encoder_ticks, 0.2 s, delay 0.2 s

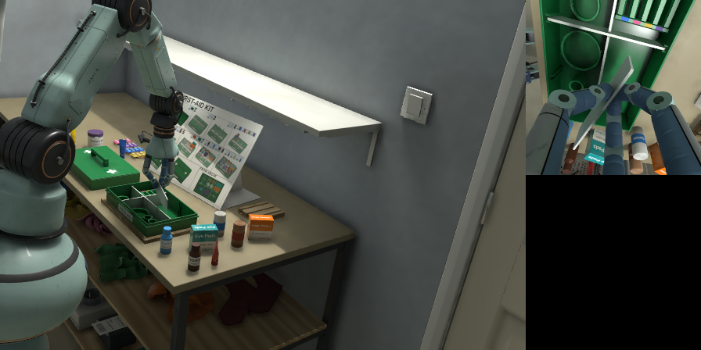R joints -26 28 112 -6 36 48, 391 198 106, -3 -2 -100, 96 -28 -2, 0, tips 0 -9 146, 6 4 145, -5 4 146. Torso joints 286. Base. Camera -371 -1101 779, 62 69 -38, 77 -62 14
1750,2361,3319,1977,2462,2590,0,0,-9,146,6,4,145,-5,4,146,286,0,0,2048

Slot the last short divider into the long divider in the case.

1776,2352,3338,1988,2427,2889,9,0,7,137,-13,-7,132,13,-7,131,286,0,0,2048
